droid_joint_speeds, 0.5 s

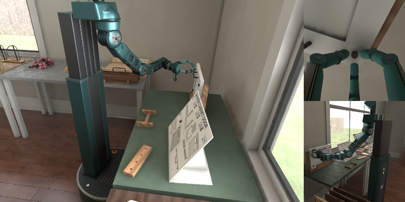R joints -71 39 55 -84 -98 4, 483 465 243, 97 22 0, -22 96 18, 26, tips 0 -21 153, 18 11 152, -18 11 152. Torso joints 656. Base. Camera 688 -969 712, -30 83 -47, 94 35 2

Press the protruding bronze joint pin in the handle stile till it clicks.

[-0.03, -0.04, 0.06, -0.01, -0.03, -0.02, 0.82, 0.000, 0.002, -0.001, 0.000, 0.000, 0.000, 0.003, 0.001, 0.000, 0.000, 0.000, 0.000, 0.000]
